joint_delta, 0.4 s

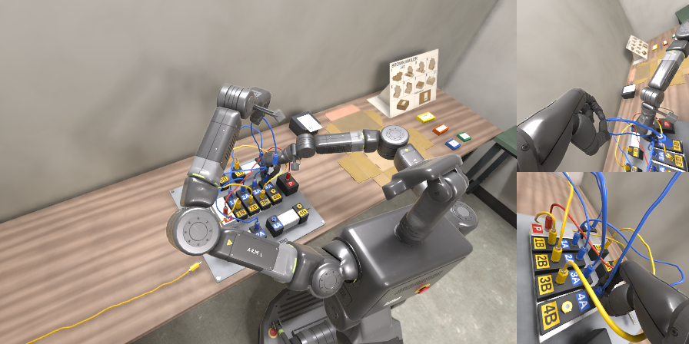R joints 94 10 -105 78 87 -35 19, 525 119 895, -4 12 -99, 59 81 7, 0, tips 15 36 124, 25 59 128, 6 43 121, -11 43 56, -22 42 51. L joints -37 122 74 96 124 -60 -5, 471 208 1269, 21 -20 -96, -68 68 -29, 0, tips 17 -38 107, 19 -52 108, 7 -45 63, -10 -43 56, -22 -42 51. Torso joints 274. Base. Camera -171 534 1863, 57 -31 -76, -37 -93 10

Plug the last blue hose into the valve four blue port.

R509502468543391524602500t502522492i496479492m499497499r500500500l501500500 L500500500498501499499501t501491495i501508495m500501501r500500500l501501501 B500500500
